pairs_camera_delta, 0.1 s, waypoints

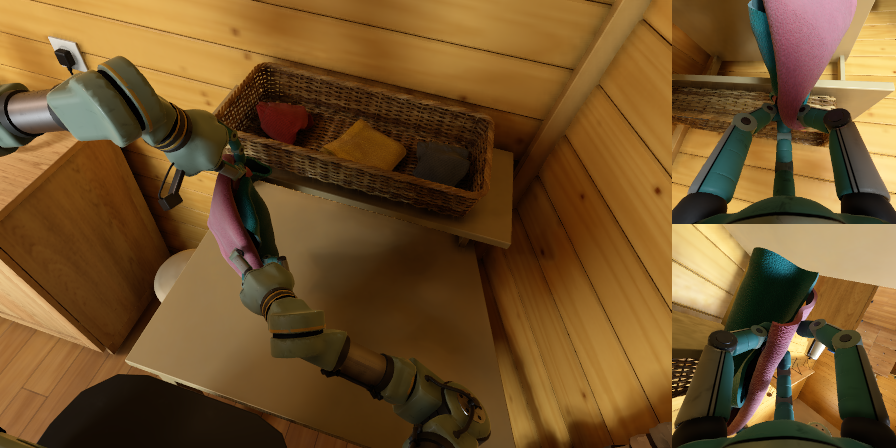R -164 76 759, -47 -34 82, -87 35 -35, 31, tips 0 -20 147, 21 12 147, -23 13 146. L -166 -99 654, 29 14 95, -94 24 26, 1, tips 0 13 146, 4 -1 146, -8 -4 150. Base. Camera 874, 7 -61 -79

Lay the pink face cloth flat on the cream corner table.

R: position x=+0 y=+0 z=-1 grip=-10 thumb thumb_x=+0 thumb_y=+6 thumb_z=+0 index index_x=-5 index_y=-3 index_z=+0 middle middle_x=+4 middle_y=-2 middle_z=+0 | L: position x=+0 y=+0 z=+0 rotation rx=+0.3 ry=-0.1 rz=+0.8 grip=+51 thumb thumb_x=+0 thumb_y=-33 thumb_z=-24 index index_x=-39 index_y=+22 index_z=-44 middle middle_x=+44 middle_y=+26 middle_z=-49 | base forward=+0 left=+0 turn_left=+0.0
